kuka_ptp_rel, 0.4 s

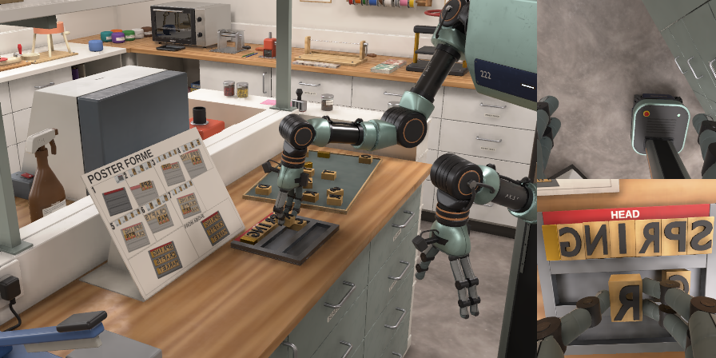R joints 28 -3 73 -8 -97 143, 583 -240 63, 7 -10 -99, -80 -60 0, 25, tips 0 -22 145, 12 21 147, -12 20 147. L joints 17 8 96 8 -114 91, 497 282 107, 0 0 -100, 0 -100 0, 126, tips 0 75 145, 12 -74 147, -12 -74 147. Torso joints 846. Base. Camera 1261 1152 760, -38 -85 -36, -91 41 0

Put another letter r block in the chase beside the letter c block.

R: PTP_REL {A1 -0.55, A2 0.13, A3 -3.15, A4 0.15, A5 3.67, A6 0.46}
R: GRIP(11.0)
